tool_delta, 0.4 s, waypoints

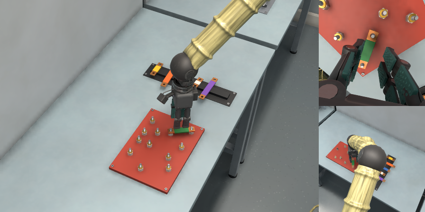R 105 1209 1115, 0 100 0, -17 0 99, 37. Base. Camera 1289, 2 72 70, 100 -3 0

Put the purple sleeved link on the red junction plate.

R424596493501500449501 B500500500
